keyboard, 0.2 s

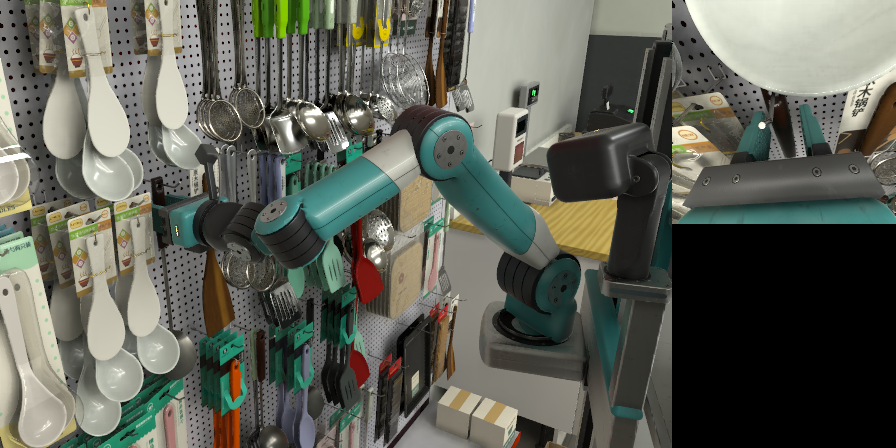R -272 329 901, -83 3 55, 55 0 83, 38. Camera 1717, 0 36 93, 100 0 0

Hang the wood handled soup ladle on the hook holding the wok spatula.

> d10 s6
